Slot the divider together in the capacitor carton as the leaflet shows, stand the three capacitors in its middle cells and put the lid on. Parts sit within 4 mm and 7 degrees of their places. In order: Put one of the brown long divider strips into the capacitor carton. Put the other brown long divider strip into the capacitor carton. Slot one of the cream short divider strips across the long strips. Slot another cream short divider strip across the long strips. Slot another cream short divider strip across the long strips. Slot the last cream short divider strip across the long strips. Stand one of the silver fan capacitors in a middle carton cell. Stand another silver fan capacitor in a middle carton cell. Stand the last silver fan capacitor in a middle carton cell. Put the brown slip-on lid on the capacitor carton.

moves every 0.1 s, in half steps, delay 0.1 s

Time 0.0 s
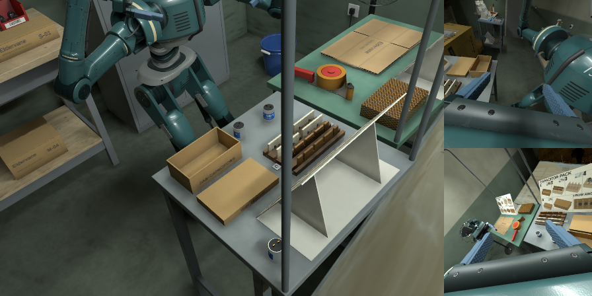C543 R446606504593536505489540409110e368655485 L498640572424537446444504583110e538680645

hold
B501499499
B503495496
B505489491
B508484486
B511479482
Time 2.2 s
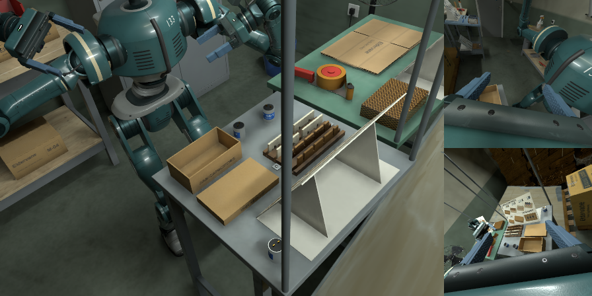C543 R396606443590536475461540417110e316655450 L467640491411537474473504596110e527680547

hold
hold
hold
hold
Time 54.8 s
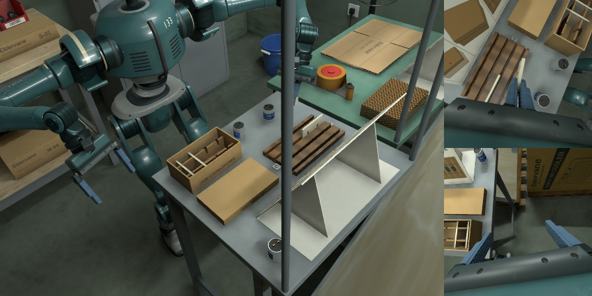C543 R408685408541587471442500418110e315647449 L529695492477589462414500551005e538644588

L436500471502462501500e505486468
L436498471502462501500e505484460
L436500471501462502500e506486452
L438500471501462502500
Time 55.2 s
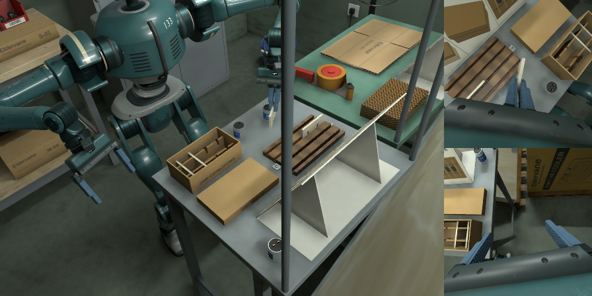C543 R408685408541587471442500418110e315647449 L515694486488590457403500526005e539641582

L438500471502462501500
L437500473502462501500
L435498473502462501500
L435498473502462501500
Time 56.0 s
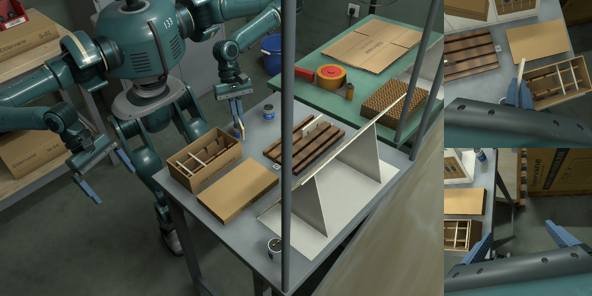C543 R408685408541587471442500418110e315647449 L488694474511591460404499471005e535634548

L435498473502462501500
L435500473502462501500
L438502476502462501500
L447512480500468500500
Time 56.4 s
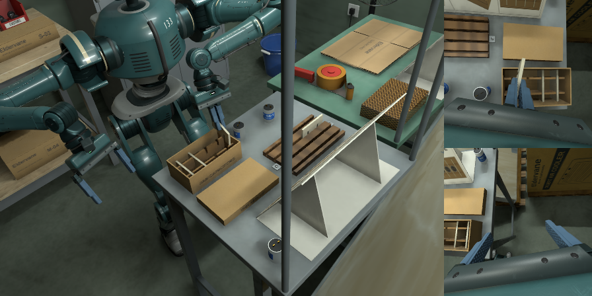C543 R408685408541587471442500418110e315647449 L474694469521591466416499446005e525632527

L461522484500478500500
L479522492500488500500
L492518498
L500510500
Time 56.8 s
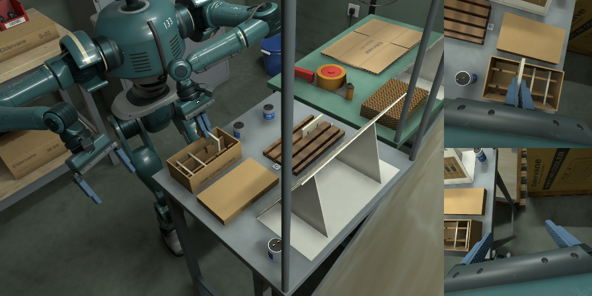C543 R408685408541587471442500418110e315647449 L465697465527592471427500432005e515634516

L502506501
hold
hold
hold
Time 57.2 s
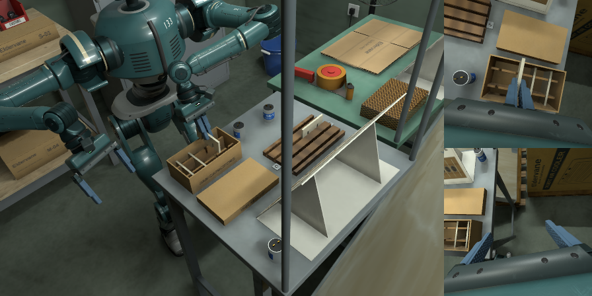C543 R408685408541587471442500418110e315647449 L465699465527592471427500432005e516635516

L500504500
L500508500
L500510500501500502500
L501510498
L503508497
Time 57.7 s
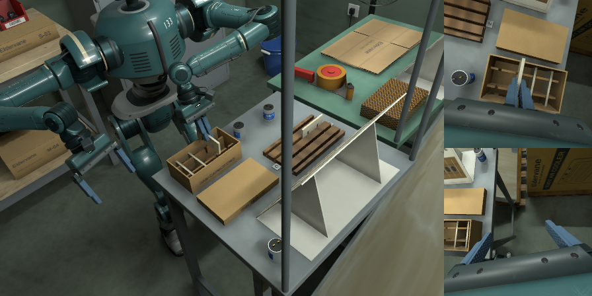C543 R408685408541587471442500418110e315647449 L465701465526592471427499432005e516636516

L503506497499500498500
L502506499495500496500
L500508500493500494500
L498514501493500494500e488498490
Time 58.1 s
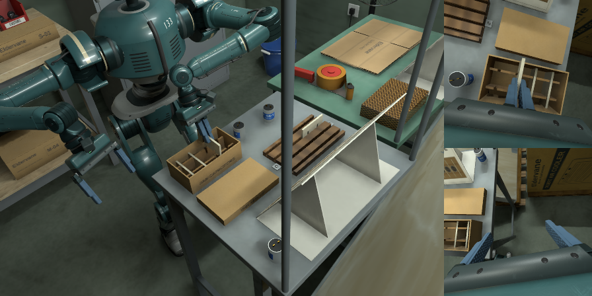C543 R408685408541587471442500418110e315647449 L466702465527591470427499432005e516636516

L497518503493500494500
L497520503
L499520502499500498500
L500522500
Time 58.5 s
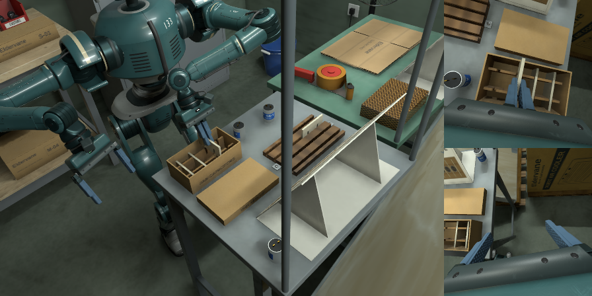C543 R408685408541587471442500418110e315647449 L465705465531589466427499432005e514637515

L500526500
L500532500
L500536500
L500536500
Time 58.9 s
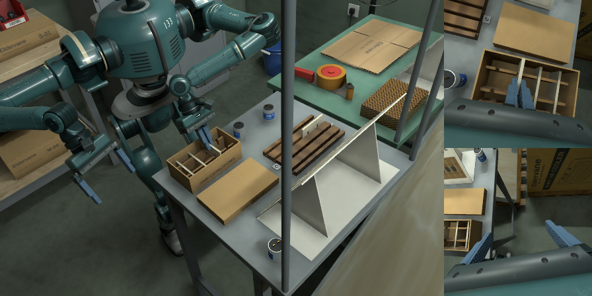C543 R408685408541587471442500418110e315647449 L465711465532589466427500432005e513640513

L500532500
L500524500
L500516500
hold
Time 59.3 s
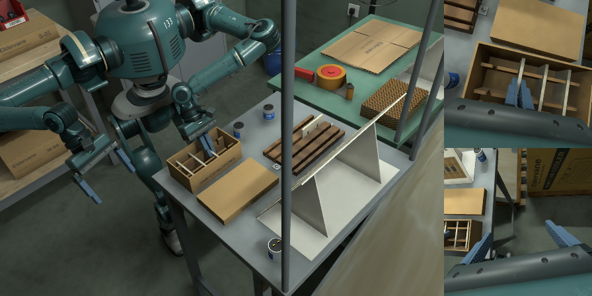C543 R408685408541587471442500418110e315647449 L465718465532589466427500432005e513645513

hold
L500502500500500500510
L500502500500500500508
hold
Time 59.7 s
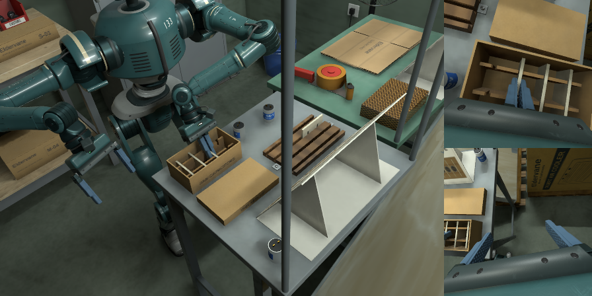C543 R408685408541587471442500418110e315647449 L465719465532588466427500432008e513645513

hold
hold
hold
L500476500
L500448500
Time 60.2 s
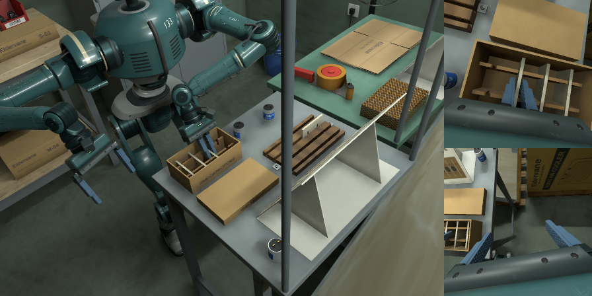C543 R408685408541587471442500418110e315647449 L465719465532589466427500432013e513645513

L504426501500502500500e509450513
L513422504500506500509
L535440510500518500500
L556468516500530500500
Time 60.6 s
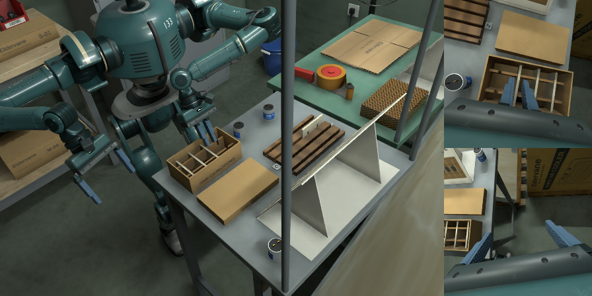C543 R408685408541587471442500418110e315647449 L467703466530588464425499434021e515636516

L567488520500536500500
L569498520500538500500
L569502522500538500500
L569502520500538500500e546498601
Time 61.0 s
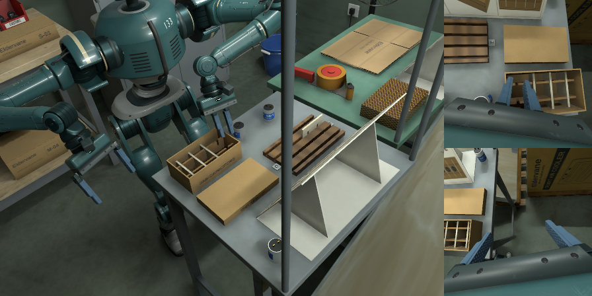C543 R408685408541587471442500418110e315647449 L481701470520588458410499456022e528634533

L571502521500538500500
L569500522500538500500
L569500522500538500500
L569500522501538498500
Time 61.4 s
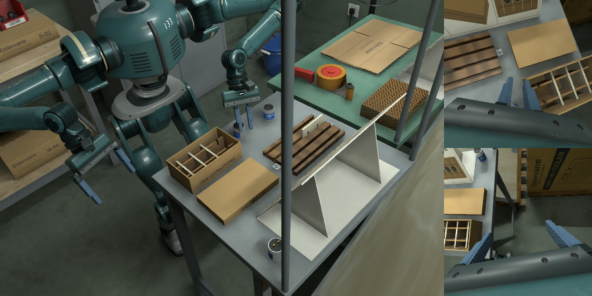C543 R408685408541587471442500418110e315648449 L496701474507588454401499483022e537635554

L570502523501538498500
L570500523500538500500
L569500522500538500500e500508563
L568502524499538498500e497506551
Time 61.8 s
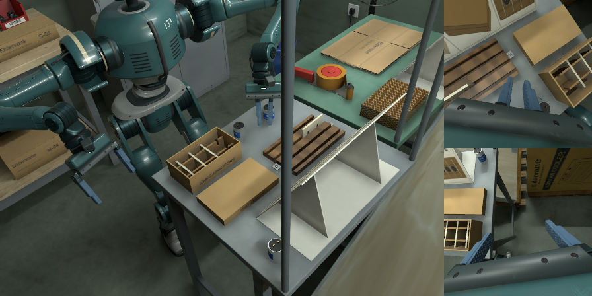C543 R408685408541587471442500418110e315648449 L511701479495588453401499510022e539637572

L570502525499540498500
L570502525500540500500
L570500525502538501500
L568500524501538498500
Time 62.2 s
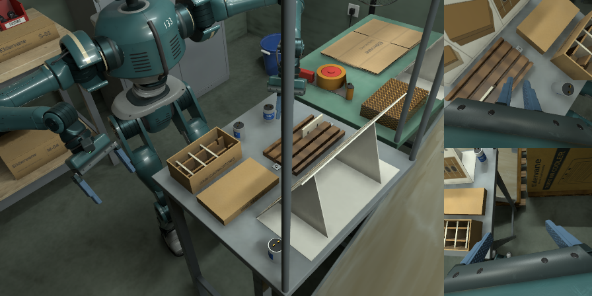C543 R408685408541587471442500418110e315647449 L526702484482588456407500538022e539640582

L568502524501540498500
L569502527500540500500
L569502527500538500500
L564506523501536498500
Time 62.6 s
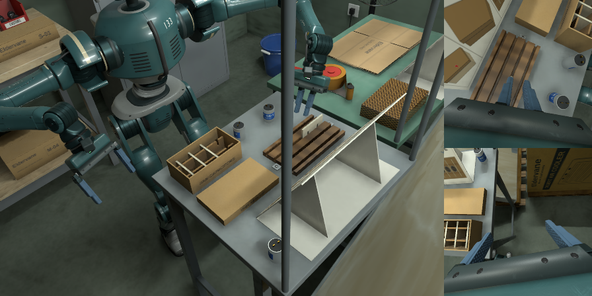C543 R408685408541587471442500418110e315647449 L541702490471588463421500562022e539642582

L542520514501524498500
L521532508501512498500
L507528504
L502514501
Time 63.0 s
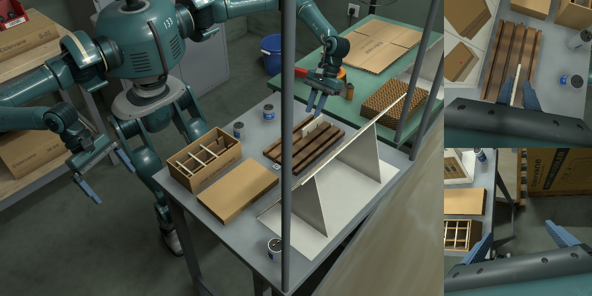C543 R408685408541587471442500418110e315647449 L549706493466589468432500573022e540645579

L500506500500500500500
hold
hold
hold
L501518498
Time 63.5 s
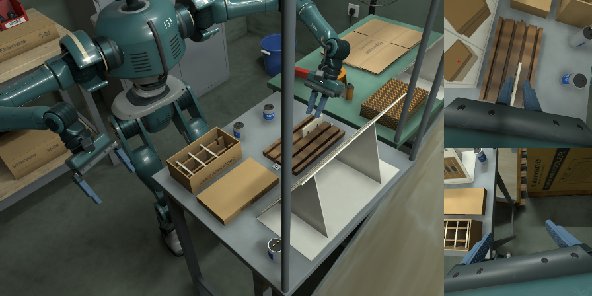C543 R408685408541587471442500418110e315647449 L549707493466589468432500573022e540645579

L501536498
L500546500e502510492
L500544500e500508492
L500530500
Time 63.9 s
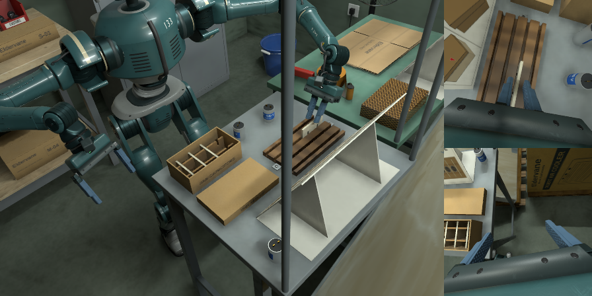C543 R408685408541587471442500418110e315647449 L549714493466589468432500573022e540647577

L500518500
L500508500
hold
hold
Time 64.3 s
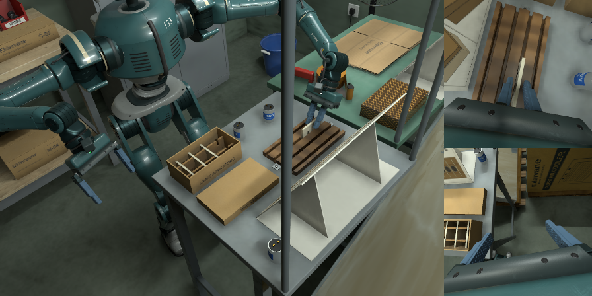C543 R408685408541587471442500418110e315647449 L549718493466589468432500573022e540648576

L500498500500500500478
hold
L500500500
hold
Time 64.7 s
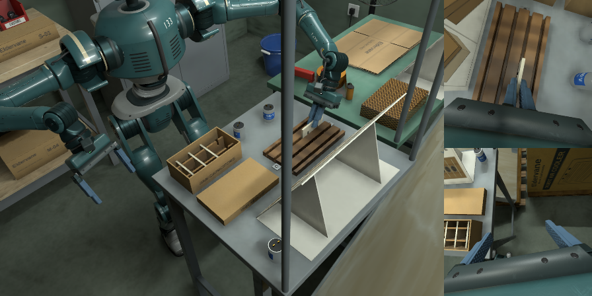C543 R408685408541587471442500418110e315647449 L549718492466589468432500573006e540648576

hold
hold
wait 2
L500476500
L500450500
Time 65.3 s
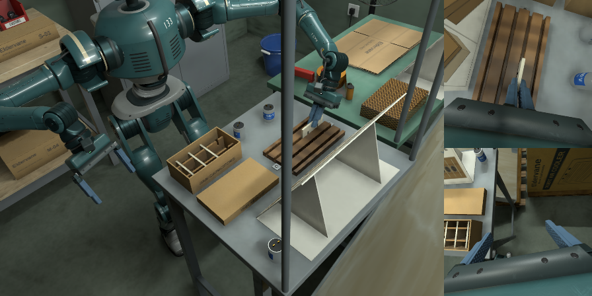C543 R408685408541587471442500418110e315647449 L549718493466589468432500573005e540648576

L498426499
L494418498500498500500
L479420492500488500500
L462434489502478501500
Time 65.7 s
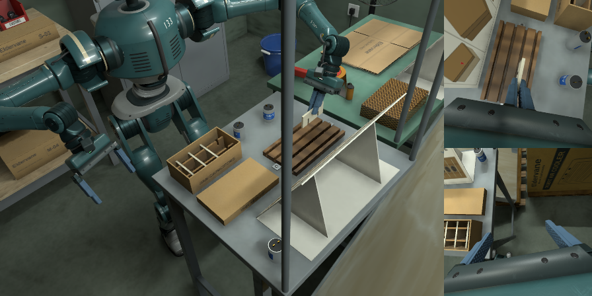C543 R408685408541587471442500418110e315647449 L548702492467589467430501572005e540644579

L448458485502470501500e495478524
L442480483502466501500e496480515
L440494483502462501500
L439498482502462501500
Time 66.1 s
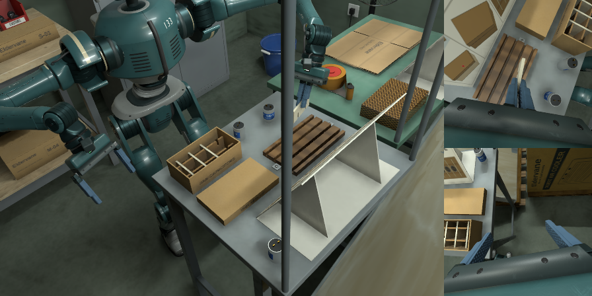C543 R408685408541587471442500418110e315647449 L537695489475589462416500554005e539639583

L439498482501462502500
L439500482501462502500
L439500482502462501500
L438498484502462501500
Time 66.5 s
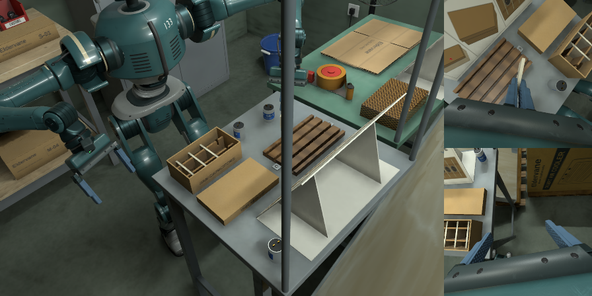C543 R408685408541587471442500418110e315648449 L524694485486589458404499529005e538637583

L438500484502462501500
L440500485502462501500
L440500485502462501500
L438500484502462501500
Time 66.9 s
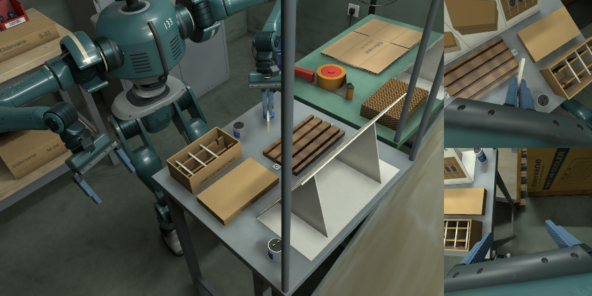C543 R408685408541587471442500418110e315648449 L511694482498590457400499502005e539634576

L438500484502462501500e494472429
L440500485502462501500e488470421
L439498486502462501500e482472418
L437498486502462501500
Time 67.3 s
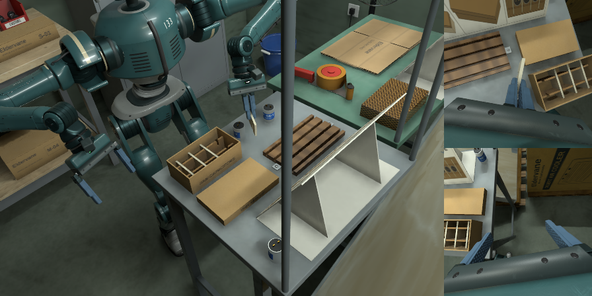C543 R408685408541587471442500418110e315647449 L498694479510591459403499475005e537628562

L437500486502462501500
L437500486502462501500
L439500486502460501500
L439502486502462501500e452484415
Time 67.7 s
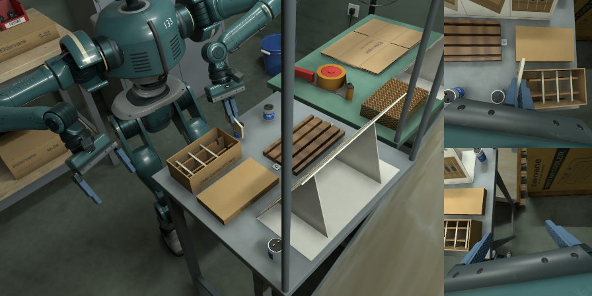C543 R408685408541587471442500418110e315647449 L484694476520591464414499449005e531624543

L449512489502470501500
L462520493502478501500
L480522496501488502500
L494518498499496502500
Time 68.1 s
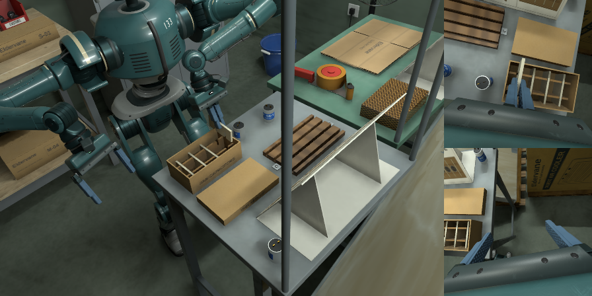C543 R408685408541587471442500418110e315647449 L474697474527592471426500433005e522623528

L500512500
L500506500500500500500
L500502500
hold
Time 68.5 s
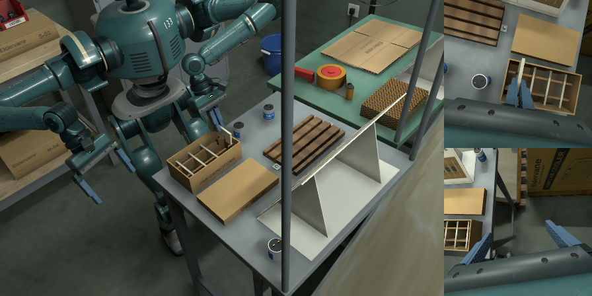C543 R408685408541587471442500418110e315647449 L474699474526592470427499432005e521624526

hold
L499504502
L499508502501498498500
L499510502
L502510499500500500500
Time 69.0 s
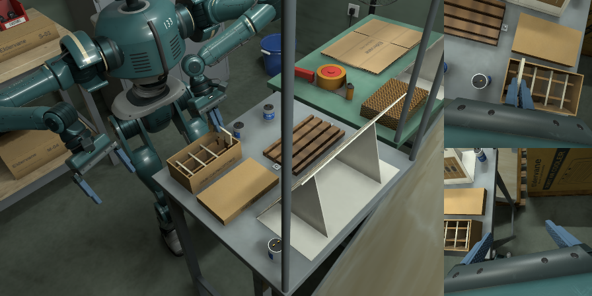C543 R408685408541587471442500418110e315647449 L474700474527592471427500431005e521625525

L503508497
L506506495498500499500
L503506497495500496500
L498508499493500494500
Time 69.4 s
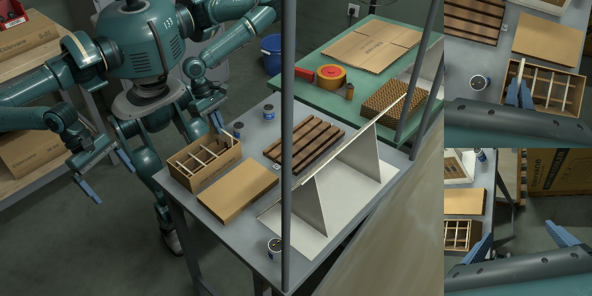C543 R408685408541587471442500418110e315647449 L475702473528591470427499431005e521626525

L497514503494500492500
L497518503493500494500
L497520503495500496500
L499520502
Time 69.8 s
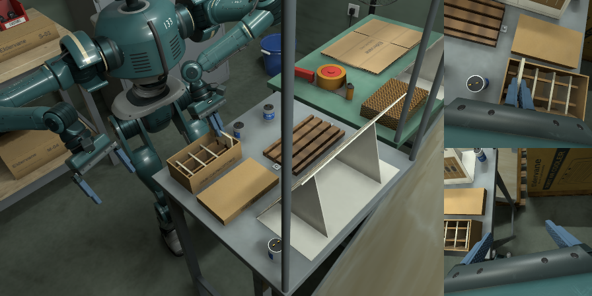C543 R408685408541587471442500418110e315647449 L474705474531588466427499431005e520627523

L500522500
L500526500e498510493
L500532500e495512490
L500536500
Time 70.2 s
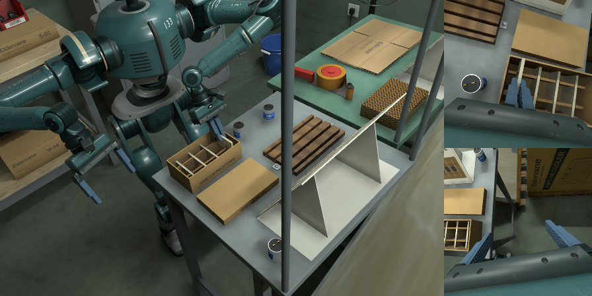C543 R408685408541587471442500418110e315648449 L474710474532588465427499431005e519630521

L500536500
L500532500
L500524500
L500516500
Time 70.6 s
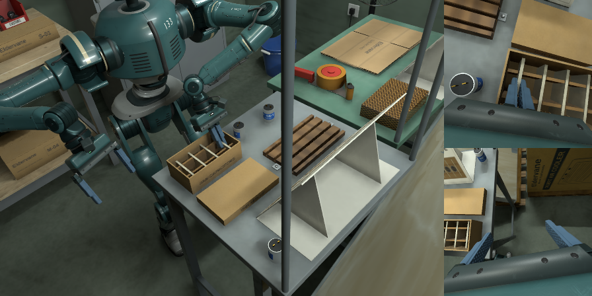C543 R408685408541587471442500418110e315648449 L474717474532588465427499431005e518634519

hold
hold
L500502500500500500510
L500502500500500500508
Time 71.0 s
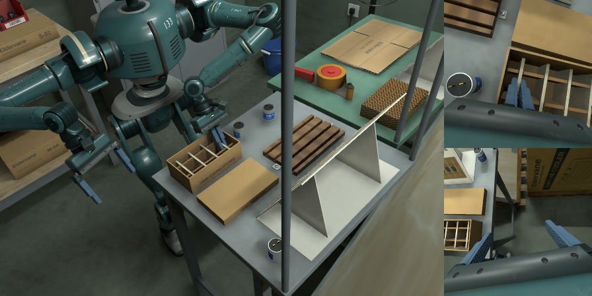C543 R408685408541587471442500418110e315648449 L474718474532588466427500431005e518636519

hold
hold
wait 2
L500476500
L500450500
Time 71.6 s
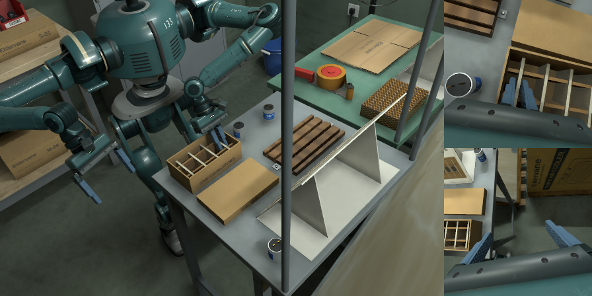C543 R408685408541587471442500418110e315648449 L474718474532588466427500431013e518636519

L501428502500502500500e508448523
L507420506500506500540
L516438515500518500540
L527468522502530499540
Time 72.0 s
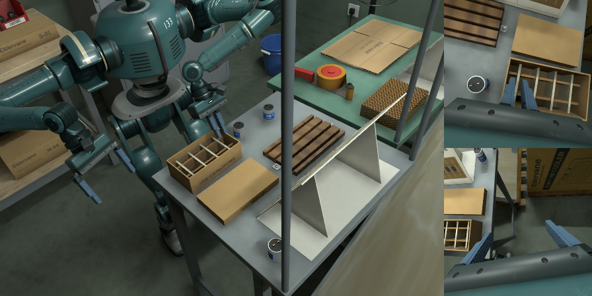C543 R408685408541587471442500418110e315647449 L475703475531588464425499434018e520627523

L531488528502536499532
L531496530500538500500
L530500532500538500500
L532500532502538501500e535500587
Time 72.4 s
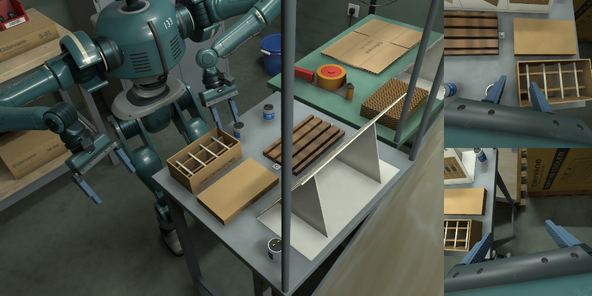C543 R408685408541587471442500418110e315647449 L482701481521588458410500456054e529624538

L533498530502538501500e529500592
L532498532502536501500e523502592
L532500532502536501500
L532500532500538500500
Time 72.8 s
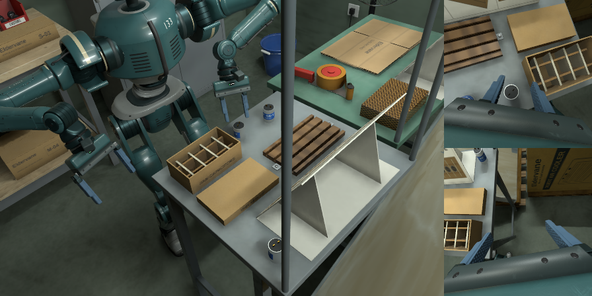C543 R408685408541587471442500418110e315647449 L489700488509589455402500482054e535625557

L532500534500538500500
L532500534502538499500
L530500532502538499500e501538582
L530498532500538500500e497548582
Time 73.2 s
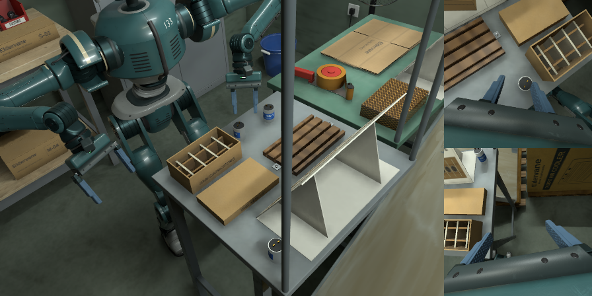C543 R408685408541587471442500418110e315647449 L496700495495589455401501513054e538631581

L532500534500538500500e492544577
L534500535501540498500
L532500534502540499500
L532498534502538499500
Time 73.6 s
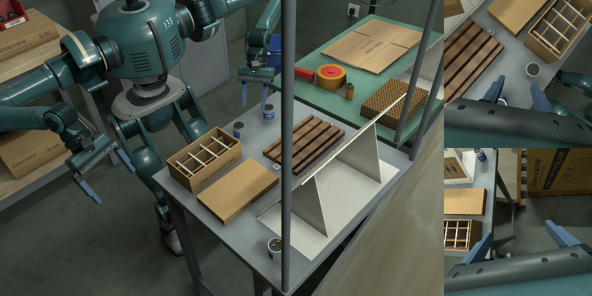C543 R408685408541587471442500418110e315647449 L503700503483589459409501540054e536638596

L532498534502538501500
L534500535500538500500
L533500537501538498500
L531502536501538498500
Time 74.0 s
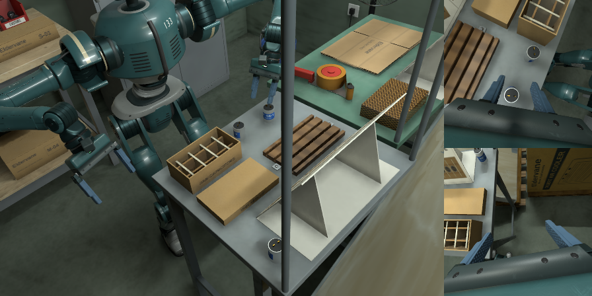C543 R408685408541587471442500418110e315647449 L510700509473590464421501561054e533641602

L525514528500532500500
L517526520502522501500
L509526511502512501500
L503518503
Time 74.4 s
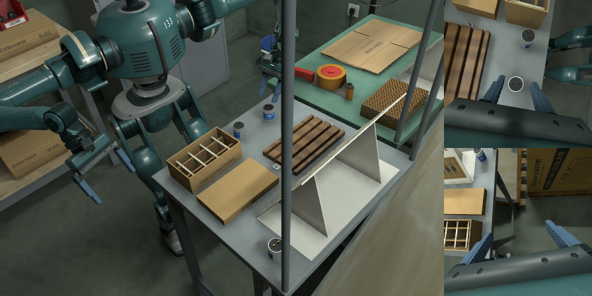C543 R408685408541587471442500418110e315647449 L514703515467590471435500576054e532643605

L500510500
L500506500
hold
L500500500
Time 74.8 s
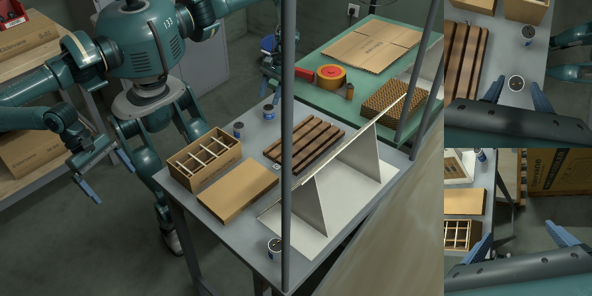C543 R408685408541587471442500418110e315647449 L515705515467590472435500576054e532643605

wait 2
L500516500501500498500
L500530500
L500538500
L502534501
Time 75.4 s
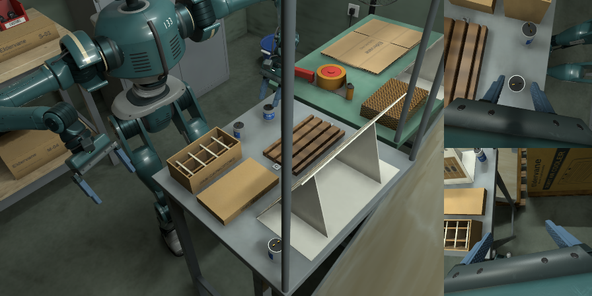C543 R408685408541587471442500418110e315647449 L515708515467590472435500576054e533644604

L500524500
L500514500
hold
hold
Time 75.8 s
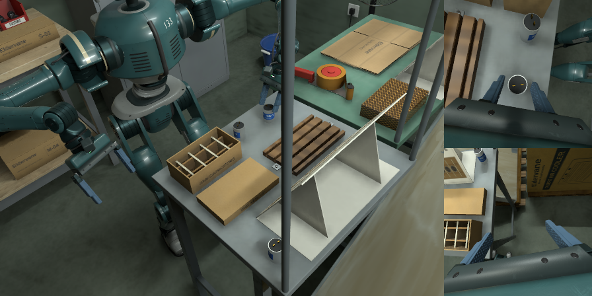C543 R408685408541587471442500418110e315647449 L515714515467590472435500576054e533644603

L500500500500500500460
L500500500500500500460
L500500500500500500460
L500500500500500500460
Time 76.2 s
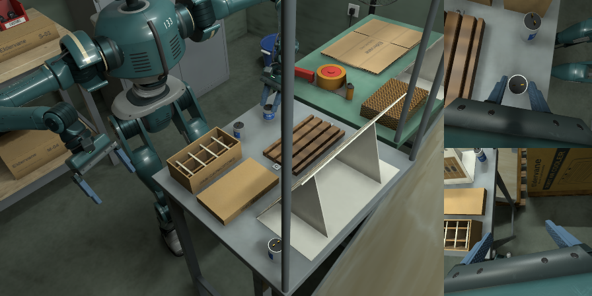C543 R408685408541587471442500418110e315647449 L515714515467590472435501576040e533644603

hold
hold
L500476500
L500452500
